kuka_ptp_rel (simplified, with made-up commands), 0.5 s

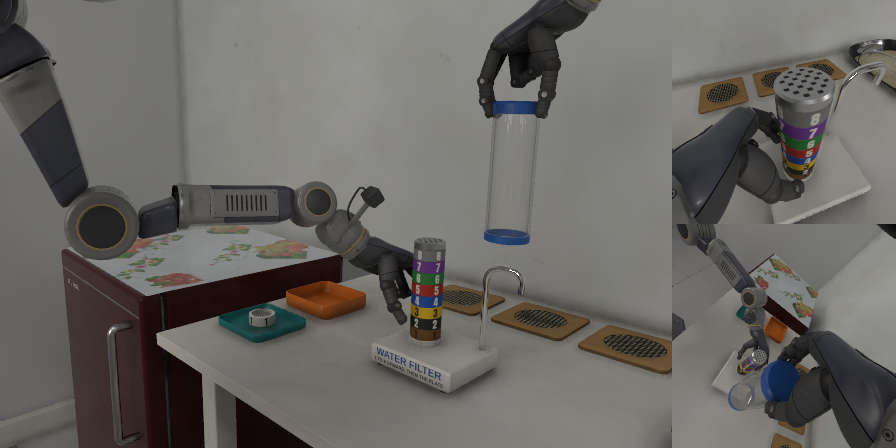R joints -9 101 91 43 -64 -116 -113, 592 -218 399, -1 0 -100, 2 100 0, 51, tips 15 13 124, 24 79 125, 6 80 125, -10 43 56, -22 42 51. L joints -21 28 0 60 16 -42 24, 593 -69 84, 0 -54 -84, -100 0 0, 60, tips 15 -10 124, 24 -84 125, 6 -85 126, -10 -40 66, -22 -39 60. Torso joints 656. Base. Camera -76 -592 388, 67 72 -19, 73 -68 1

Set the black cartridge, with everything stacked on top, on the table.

R: GRIP(36.6)
L: PTP_REL {A1 -1.55, A2 1.02, A3 -0.22, A4 -2.03, A5 -1.44, A6 1.44, A7 2.15}
